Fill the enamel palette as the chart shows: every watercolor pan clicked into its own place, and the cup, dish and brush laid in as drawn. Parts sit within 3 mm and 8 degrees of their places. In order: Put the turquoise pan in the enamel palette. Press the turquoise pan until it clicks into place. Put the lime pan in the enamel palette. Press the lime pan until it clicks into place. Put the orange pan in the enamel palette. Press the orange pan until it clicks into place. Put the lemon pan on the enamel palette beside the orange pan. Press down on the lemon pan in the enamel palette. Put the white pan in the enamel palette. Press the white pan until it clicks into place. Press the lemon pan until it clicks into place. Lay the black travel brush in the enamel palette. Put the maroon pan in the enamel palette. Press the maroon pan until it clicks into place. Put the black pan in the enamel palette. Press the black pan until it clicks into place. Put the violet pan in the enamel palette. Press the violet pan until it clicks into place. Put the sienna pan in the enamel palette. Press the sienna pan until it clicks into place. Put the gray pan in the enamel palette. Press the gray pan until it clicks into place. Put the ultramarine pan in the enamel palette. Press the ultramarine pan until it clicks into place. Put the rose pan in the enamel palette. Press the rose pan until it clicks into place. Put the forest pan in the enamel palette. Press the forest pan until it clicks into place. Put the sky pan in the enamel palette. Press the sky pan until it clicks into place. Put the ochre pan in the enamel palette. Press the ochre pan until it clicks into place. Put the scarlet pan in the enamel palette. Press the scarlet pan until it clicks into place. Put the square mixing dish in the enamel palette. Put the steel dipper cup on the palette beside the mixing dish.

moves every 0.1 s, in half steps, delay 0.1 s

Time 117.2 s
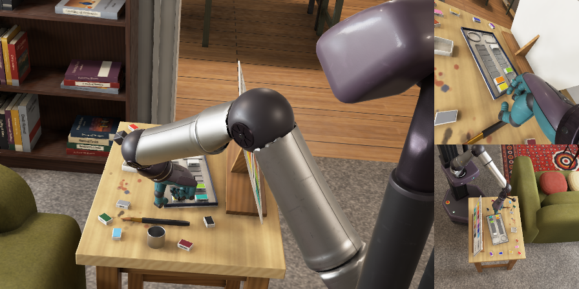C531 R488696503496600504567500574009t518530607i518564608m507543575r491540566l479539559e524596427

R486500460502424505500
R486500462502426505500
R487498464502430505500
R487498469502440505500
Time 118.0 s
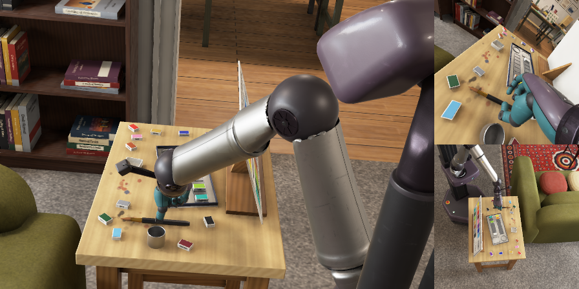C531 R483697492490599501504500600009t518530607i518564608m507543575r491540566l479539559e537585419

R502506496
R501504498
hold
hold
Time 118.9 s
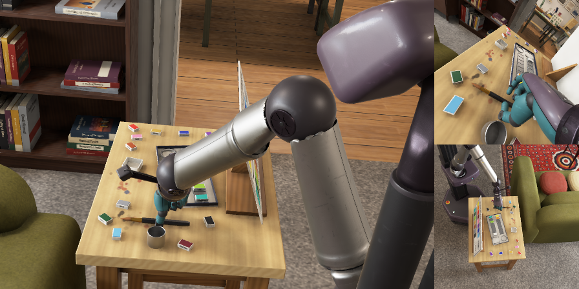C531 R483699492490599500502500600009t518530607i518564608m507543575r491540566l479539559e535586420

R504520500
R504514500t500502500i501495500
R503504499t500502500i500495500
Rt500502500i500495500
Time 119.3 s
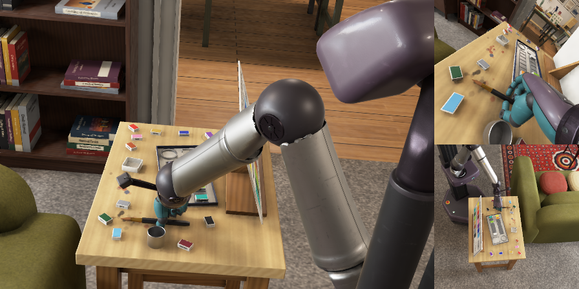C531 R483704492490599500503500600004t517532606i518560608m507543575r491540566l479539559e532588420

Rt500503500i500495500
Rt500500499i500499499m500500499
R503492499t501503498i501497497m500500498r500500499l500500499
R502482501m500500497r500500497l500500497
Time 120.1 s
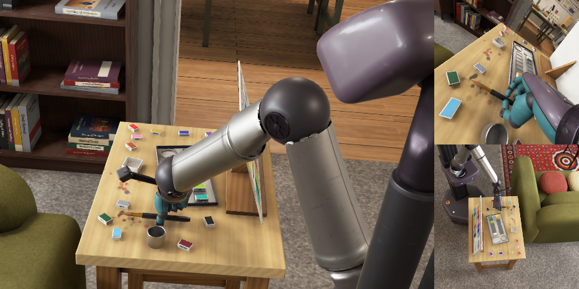C531 R484699494490599502510499599001t518534606i519556608m507543570r490540562l479539556e534587419

R522480552499556502500t500507497i501493497m500500497r500501498l501501498e483516525
R527488561500566500500t500508496i501492496m500500497r500501498l500500498
R529494566500572500500t501509496m500500497r500501498l500500498
R528498568500574500500i501492495m500500497r500501497l500500498
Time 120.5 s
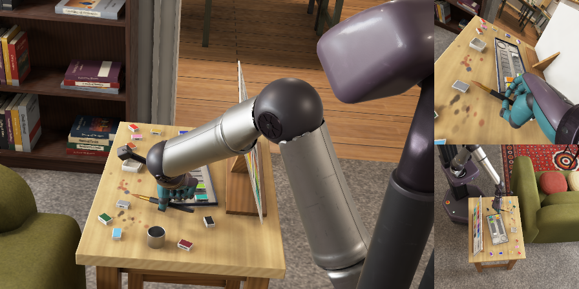C531 R487696502490599504538500593000t518534606i519555608m507543567r490541559l479540554e532589422

R528498568500574500500
R526498567500574500500
R526498567500574500500m500501499r499501499l500501499
R527500570500576500500
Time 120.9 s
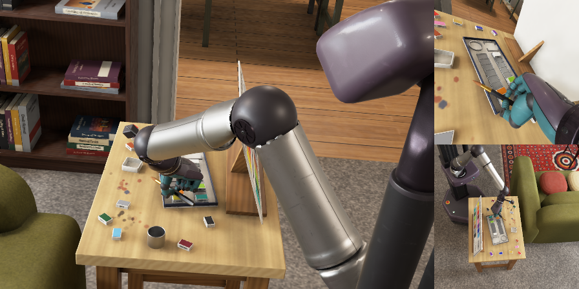C531 R492696515493599508576500565000t518534607i519555608m507544564r490542557l478540552e523598431

R526500567500574500500
R525500565500570500500
R523498555500560500500
R518500544500548500500
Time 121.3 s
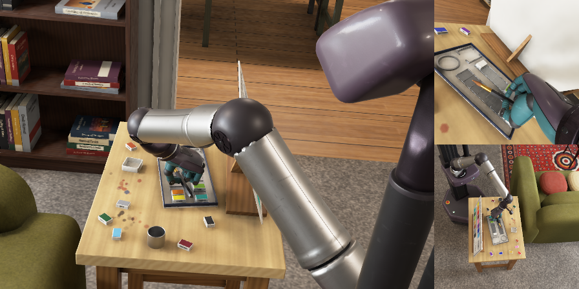C531 R495696524496599510594500535001t518534607i519555608m507544563r489542557l478541552e519606439

R515502532500534500500
R509506519500522500500
R506508511
hold
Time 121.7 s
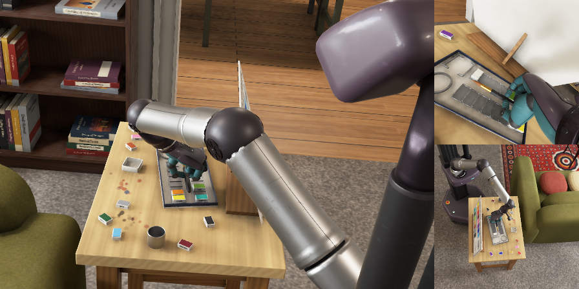C531 R497697529498599511599500517001t518534607i519555608m507544563r489542557l478541552e516614446

R504504502
hold
hold
hold
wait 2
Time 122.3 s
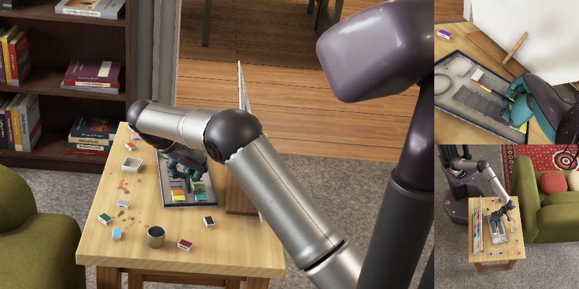C531 R497698530499599511599500516001t518534607i519555608m507544563r489542557l478541552e516616447

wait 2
R503502499500496500500
R503504499500492500500
R503512499
R503516499
R502518501
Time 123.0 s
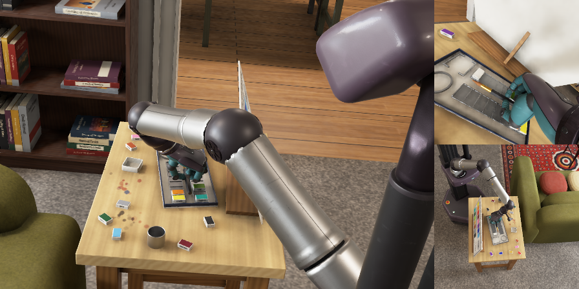C531 R497699530498599511598500519001t518534607i519555608m507544563r489542557l478541552e516615447

R502514501
R503510499
R503506499
hold
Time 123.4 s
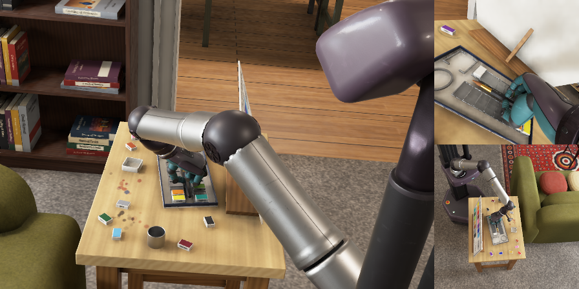C531 R497701530498599511598500519001t518534607i519555608m507544563r489542557l478541552e516616447

hold
hold
R503500499t500507497i501494496m500501499r500501499
R503502499t500502499i500498499m500500499r500500499
Rt500499500i500501500m500499500r500499500
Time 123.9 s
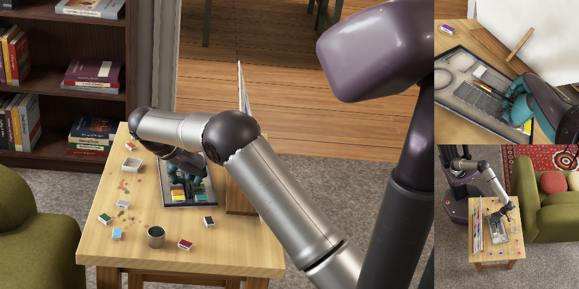C531 R497702530498599511598500519001t518534607i519555608m507545563r490543556l478541551e515617447

R503500499t500496501i499503500m500499501r500500501
R503494499t500494501i499506500
R503486499
R503480499t500497500
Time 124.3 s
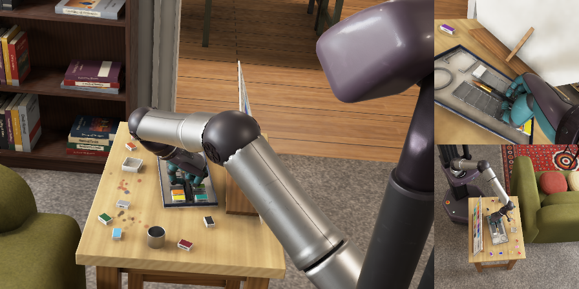C531 R497702530498599511598500519007t518530607i518560608m507544564r490542557l478541551e515617447

R503474497t500502499i500502500m500500504r500498502l500499501
R502474486499494502500m500500506r500498504l501498505
R502478468497486501500t499498499i499505499m500499507r500499504
R504484439496472498500m499500506r500500503e522438453
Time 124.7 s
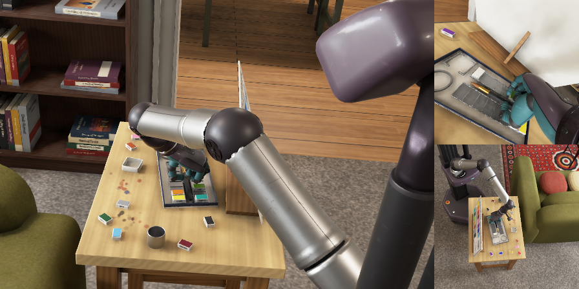C531 R497698528498599510598500522009t518530606i518563608m507543569r490541561l479539555e517613445

R506490412496458498500m499500504r500500502l500500502
R507494384494446498500t500499500m500501503r500500502l500500502
R507498364493436497500r500500502
R507498353493432495500m500500501r500500502l500500502
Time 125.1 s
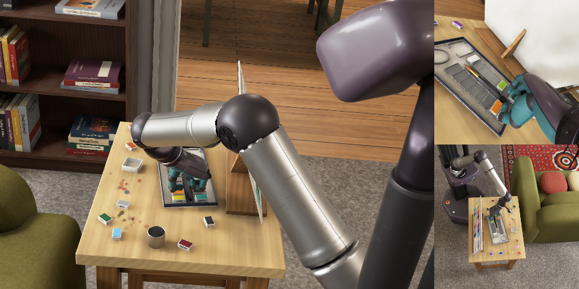C531 R498697515497600507591500542013t517527606i517567608m506544573r490541563l478539557e520603437

R508500350493430495500r500500502
R508500352493432495500r500500502
R507500358493434495500l501500501
R506500377496442494500
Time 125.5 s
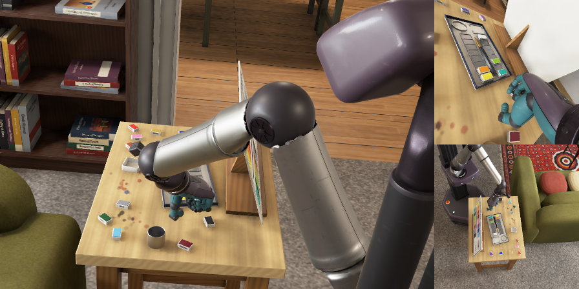C531 R498697491497600503568500573013t517527606i517567608m506543574r490541565l478539559e529590421

R506500398496452494500
R506504429497468497500
R504506454497480497500
R503508477498490499500
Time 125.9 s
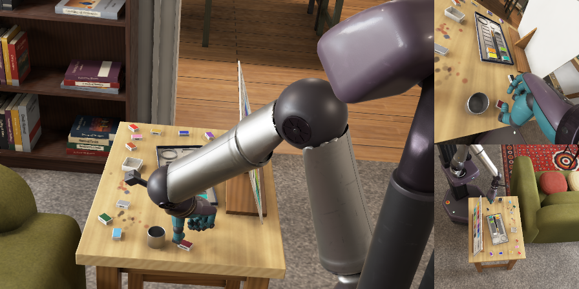C531 R499697475500600501547500588013t517527606i517567608m506543574r490541566l479539560e539583411

hold
R503504497
hold
R503500499
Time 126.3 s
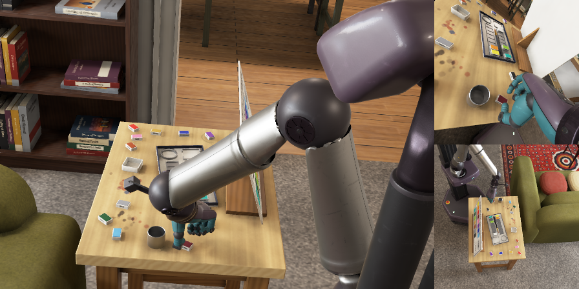C531 R499698474500600500545500589013t517527606i517567608m506543574r490541566l479539560e539583411

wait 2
R501510498
R501522498
R501528498
R503526499t500505500i500495500
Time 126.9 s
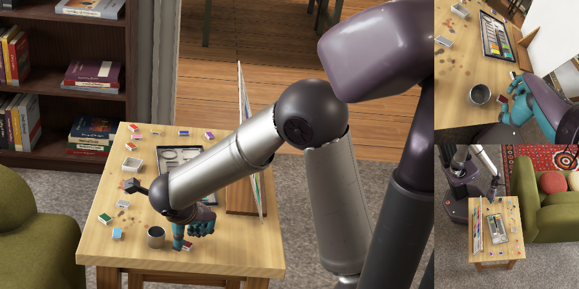C531 R499700473500600500545500589013t517527606i517567608m506543574r490541566l479539560e537584411

R503518499
R503512499
R502504501i501495500
Rt500497500i500499500
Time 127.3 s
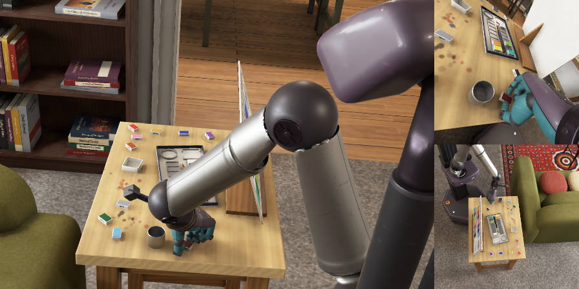C531 R499703473500600500545500589007t517531606i518563608m506543574r490541566l479539560e535585412

Rt501500499i501496498m500500499r500500499l500500499
Rt501504498i501495497m500500497r500500497l500500497
R501492498t501507497i501494497l501500497
R502480501500498500500t501507497i501493497m500500497r500500497
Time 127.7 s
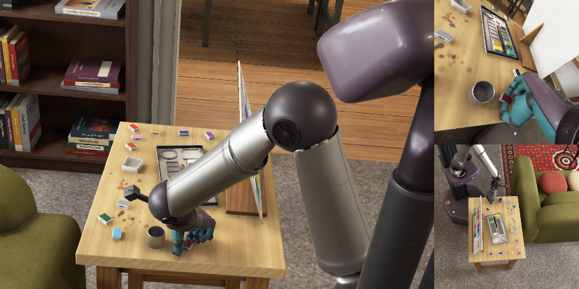C531 R499704474500600500545500589007t518531606i518561607m506543573r490541565l479539559e535585412

R499470513500494500500t500507497i501492497m500500497r500500497l501501497
R498464530500490500500m500500497
R493466558500482500500m500500497r500500497l500500498
R490472587502472501500m500500497r500501497l500500498
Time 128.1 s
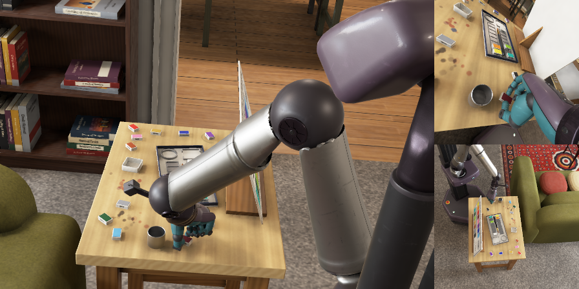C531 R498699476500600500542500591006t518532606i518561608m506543568r490541561l479540555e538584412

R485482615502464501500
R481490633502458501500m500500497r500501497l500501498
R479494643500454500500
R480496648502452501500
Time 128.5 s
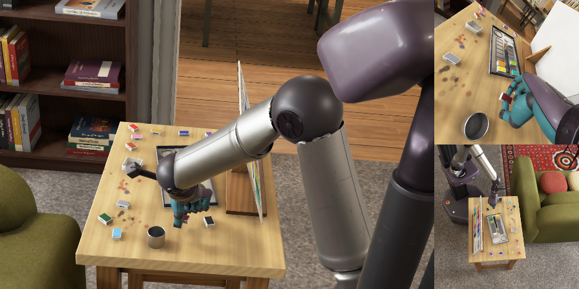C531 R495697494500600500523500597005t518532606i518561608m506543565r490542557l479540552e537586421

R482496648502452501500m500501498r500501499l500501499e509532597
R482498642501454503500
R485498624501460503500
R488498601501468503500
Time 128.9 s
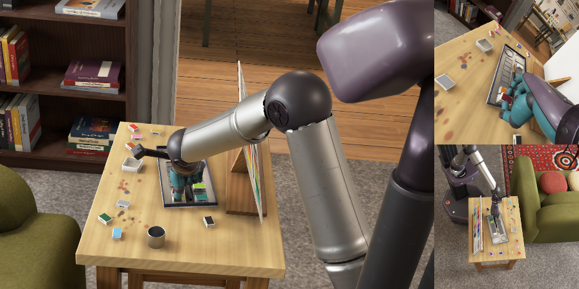C531 R492697517501600499498501600006t518532606i518561608m506544563r490542556l478541551e539591436

R492500570502478501500
R495504543502486501500
R498506521
R501506509
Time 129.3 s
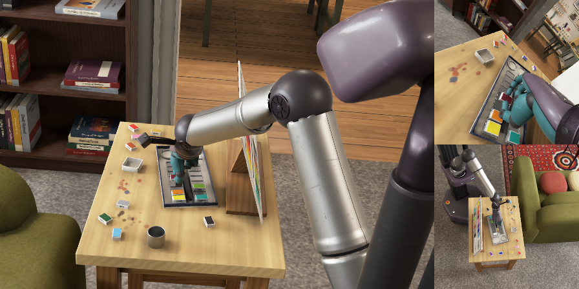C531 R490697528501600500486500599006t518532606i518561608m506544563r490542556l478541551e541594443

R501504503501498503500
hold
hold
hold
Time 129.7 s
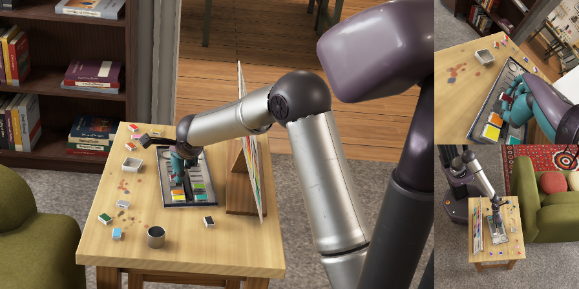C531 R490698529500600500484500599006t518532606i518561608m506544563r490542556l478541551e541595444

hold
R503506499
R503514499500498500500t500505497i501494497
R503518499t500502499i500498499
R503516499t500499500i500501500
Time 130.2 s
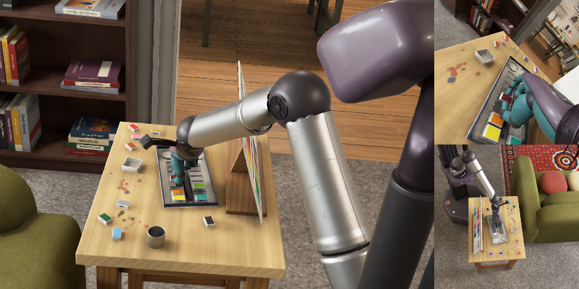C531 R490699529500600500484500599006t518532606i518561608m506544563r490542556l478541551e540595444

Rt500496501i500503500
Rt500496500i500504500
R503490499
R503478499t500506500i501495500m500499512r500498510l501498509
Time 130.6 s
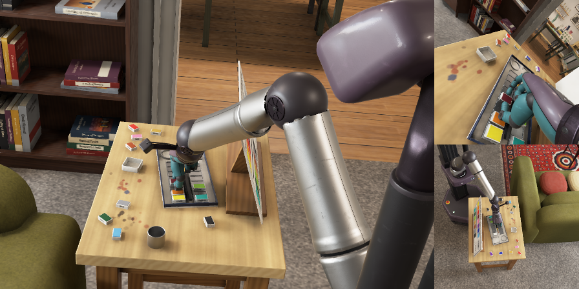C531 R490701529500600500483500599011t518529607i518564608m506544563r490542556l478541551e540596445

R503478497t500505500i500494500
R502488496
R502498496t500502499i500494499l500500502
R501506498i501494500
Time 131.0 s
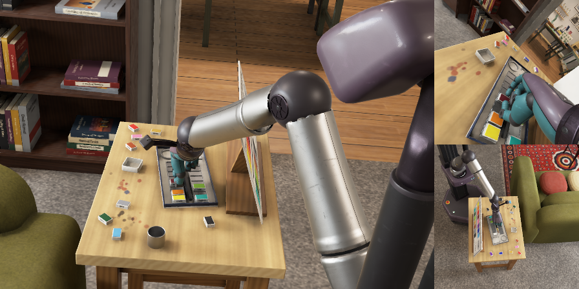C531 R491698529500600500483500599004t518533607i518560608m506543574r490540566l479539560e541595444

R503512499t500502500
R503520499t500503500i501495500
R503524499t500503500
R503528497t500504500
